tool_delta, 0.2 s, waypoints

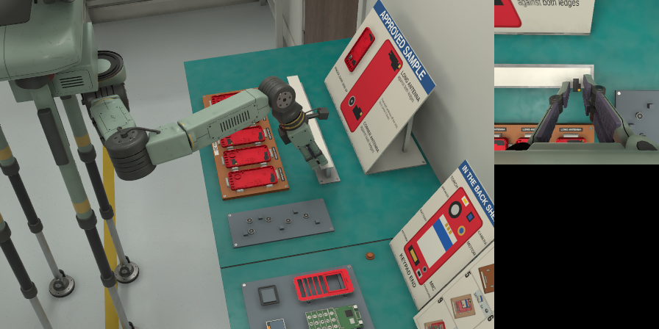R 119 1138 1189, 40 91 7, 17 0 -98, 22. Base. Camera 1203, -4 70 72, 100 5 0

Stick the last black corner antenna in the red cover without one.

R498500505 B500500500
